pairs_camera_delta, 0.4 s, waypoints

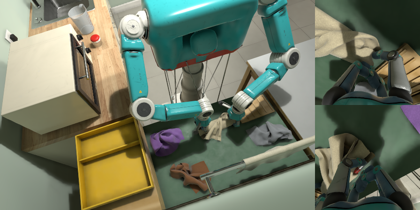R 244 112 1045, 15 46 87, -29 -83 49, 21, tips 0 -14 121, -17 0 79, 0 20 123, 11 0 102. L 416 79 1043, 14 46 88, -18 -86 48, 38, tips 0 23 119, -18 0 77, 0 -28 123, 11 0 98. Base. Camera 1773, -14 -46 -88

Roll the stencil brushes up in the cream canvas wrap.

R: position x=-1 y=+2 z=+7 rotation rx=+0.2 ry=-0.1 rz=+0.0 grip=-6 thumb thumb_x=+0 thumb_y=+5 thumb_z=-5 index index_x=+0 index_y=+0 index_z=+1 middle middle_x=+0 middle_y=+0 middle_z=+0 ring ring_x=+3 ring_y=+0 ring_z=-3 | L: position x=+0 y=+0 z=-1 thumb thumb_x=+0 thumb_y=-1 thumb_z=-1 index index_x=+0 index_y=+0 index_z=+3 middle middle_x=+0 middle_y=+0 middle_z=+0 ring ring_x=+4 ring_y=+0 ring_z=-5 | base forward=+1 left=+0 turn_left=+0.0
